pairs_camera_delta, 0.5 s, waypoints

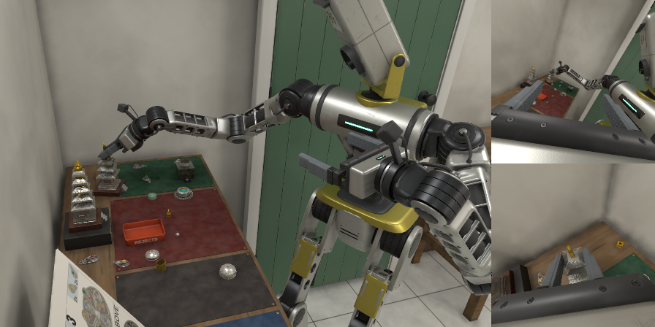R -443 -39 1332, -83 47 29, 4 -47 88, 36. L 150 -24 735, -58 -35 74, 81 -33 48, 110. Base. Camera 750, 6 -89 -46

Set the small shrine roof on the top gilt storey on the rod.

R: position x=+0 y=+0 z=+0 grip=+17 | base forward=+0 left=+0 turn_left=+0.0
